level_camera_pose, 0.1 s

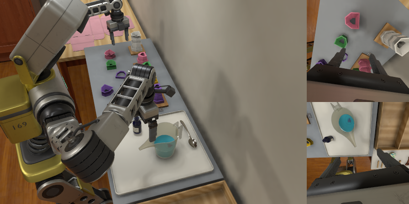R -27 685 594, 0 100 0, 46 0 -89, 110. L -178 808 1314, 4 100 -6, 84 0 54, 72. Base. Camera 1806, 0 70 72, 100 -1 0
R493671398500600500546500411110 L456702579504600494584500554072 B500500500

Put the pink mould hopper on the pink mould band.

L446704584502600497579500561072
